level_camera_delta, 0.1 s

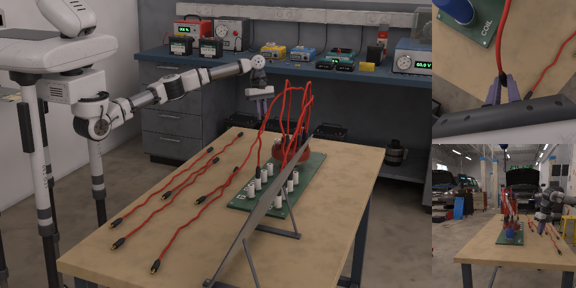R 191 629 1989, 11 97 -20, -95 5 -32, 14. Base. Camera 1566, 0 35 94, 100 0 0

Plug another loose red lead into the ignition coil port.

R508490479482491497486 B500500500
